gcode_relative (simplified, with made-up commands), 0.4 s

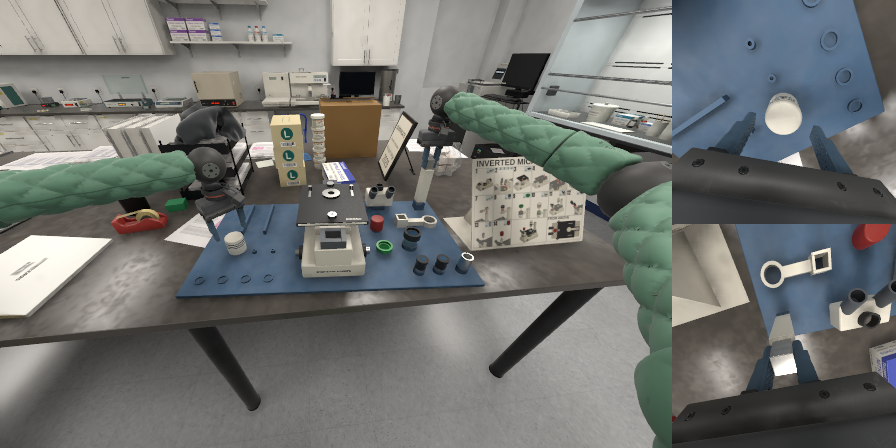R 943 -369 1095, -1 0 -100, -3 100 0, 26. L 699 309 990, 0 0 -100, -73 69 0, 76. Base. Head -1 36. Camera 152 -2 1420, 80 -2 -60, -3 -100 0

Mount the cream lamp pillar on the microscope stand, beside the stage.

T1 G91 G1 X0.1 Y0.1 Z24.6 A0.0 B0.0 C0.0 S0.3
T2 G91 G1 X0.1 Y-0.5 Z0.1
